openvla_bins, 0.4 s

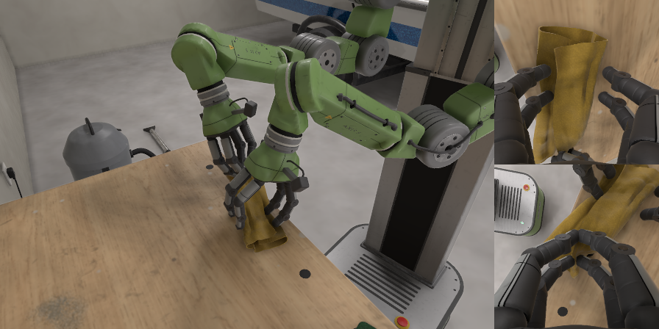R -10 11 730, 34 89 31, -57 45 -69, 0, tips 18 -2 147, 18 7 148, -18 5 148, -18 -10 147. L 15 95 656, -27 85 44, -87 -2 -49, 60, tips 18 38 146, 18 -38 147, -18 -38 147, -18 38 147. Camera 1364, -3 -82 -58

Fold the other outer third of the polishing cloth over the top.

128 128 127 106 139 161 0 128 128 128 128 128 128 128 128 128 128 128 128 128 128 128 128 128 128 124 128 128 128 128 128 128 128 127 128 128 128 128
